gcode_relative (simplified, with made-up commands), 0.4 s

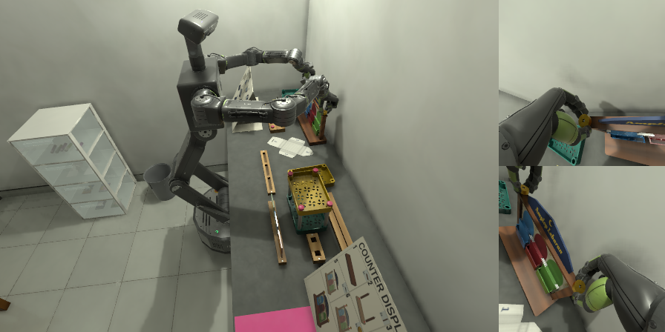R 617 -32 205, -2 -1 -100, 86 51 -2, 20, tips 15 28 124, 24 64 126, 6 63 125, -10 40 66, -21 39 59. L 608 267 207, 1 -1 -100, -85 -52 0, 20, tips 15 -29 125, 24 -64 126, 7 -64 126, -10 -40 65, -22 -39 59. Base. Camera 188 -1118 925, 1 72 -69, 99 -9 -8

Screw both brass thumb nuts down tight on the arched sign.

T1 G91 G1 X0.2 Y-0.2 Z0.5 A-0.1 B0.1 C-5.0 S3.6
T1 M100 (thumb) 0.2 6.2 -2.9
T1 M100 (index) -0.2 -4.2 -1.4
T1 M100 (middle) -0.8 -3.7 -1.5
T1 M100 (ring) 0.1 -0.1 -3.5
T1 M100 (little) 1.0 1.1 -2.6
T2 G91 G1 X-0.5 Y0.2 Z0.0 A-0.1 B0.1 C-5.0 S3.9
T2 M100 (thumb) 0.7 -4.5 -2.0
T2 M100 (index) -0.9 3.1 -0.6
T2 M100 (middle) -0.8 3.2 -0.8
T2 M100 (ring) 0.0 0.0 -2.3
T2 M100 (little) 1.0 -1.0 -2.6
